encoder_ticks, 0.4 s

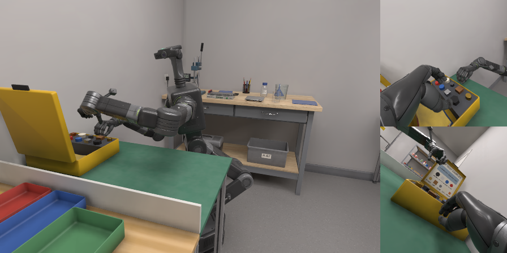R joints 31 12 -19 109 68 -50 -38, 523 18 839, 36 64 -68, 33 59 73, 2, tips 15 40 123, 21 56 124, 4 58 125, -13 58 121, -28 60 109. L joints 109 71 -87 93 146 -61 -31, 497 249 1011, -12 -57 -81, -62 68 -39, 50, tips 14 -14 124, 24 -79 126, 6 -79 126, -10 -40 66, -22 -39 59. Torso joints 172. Base. Camera 258 1408 1307, -17 -94 -29, -98 18 2
2396,2190,1831,3285,2822,1474,1613,2,15,40,123,21,56,124,4,58,125,-13,58,121,-28,60,109,3291,2860,1061,3104,3714,1355,1696,50,14,-14,124,24,-79,126,6,-79,126,-10,-40,66,-22,-39,59,172,0,0,2048

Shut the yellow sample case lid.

2412,2187,1794,3248,2834,1516,1596,6,15,36,124,21,57,126,4,58,125,-13,58,121,-28,60,109,3291,2911,1059,3102,3745,1371,1779,53,15,-13,124,24,-81,126,6,-80,126,-10,-40,65,-22,-39,60,172,0,0,2048
